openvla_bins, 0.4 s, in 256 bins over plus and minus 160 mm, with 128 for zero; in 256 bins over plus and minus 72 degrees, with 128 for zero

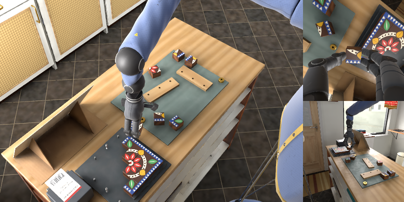R -61 97 1293, -1 61 79, -24 77 -59, 39, tips 0 -31 176, 15 30 178, -15 30 178. Base. Camera 1189, 1 -61 -79

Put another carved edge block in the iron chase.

81 174 93 128 150 156 40 128 128 128 128 128 128 128 128 128 128 128 128
